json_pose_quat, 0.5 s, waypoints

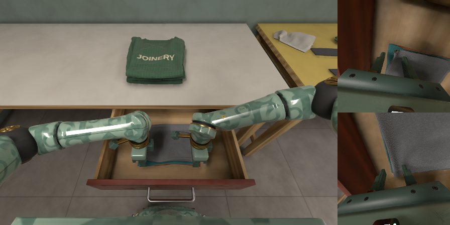R 347 -104 711, -16 0 -99, 99 -1 -16, 44. L 350 101 709, -16 1 -99, 99 2 -16, 46. Base. Head 0 55. Camera 170 0 1287, 57 0 -82, 0 -100 0
{"right": {"position": [0.347, -0.104, 0.711], "rotation": [0.054, -0.707, -0.703, 0.058], "gripper": 0.044}, "left": {"position": [0.350, 0.101, 0.709], "rotation": [0.061, -0.700, -0.710, 0.052], "gripper": 0.046}, "base": [0.000, 0.000, 0.000], "head": [0.002, 0.961]}

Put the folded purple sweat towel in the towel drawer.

{"right": {"position": [0.366, -0.108, 0.803], "rotation": [0.025, -0.709, -0.705, 0.026]}, "left": {"position": [0.369, 0.105, 0.803], "rotation": [0.032, -0.701, -0.712, 0.026], "gripper": 0.047}}
